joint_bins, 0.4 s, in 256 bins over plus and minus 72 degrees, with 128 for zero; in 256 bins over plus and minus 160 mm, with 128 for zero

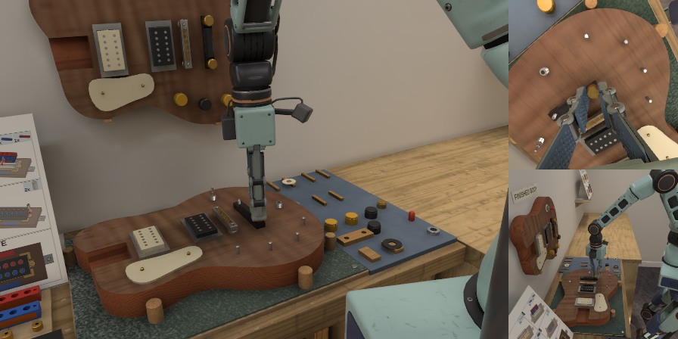R joints -54 31 -34 111 24 45 99, 433 204 94, 0 0 -100, -100 3 0, 18. Torso joints 391. Base. Camera -209 281 412, 93 -11 -36, -13 -99 -5

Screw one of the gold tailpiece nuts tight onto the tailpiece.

115 134 111 128 142 132 193 18 128 128 128 128
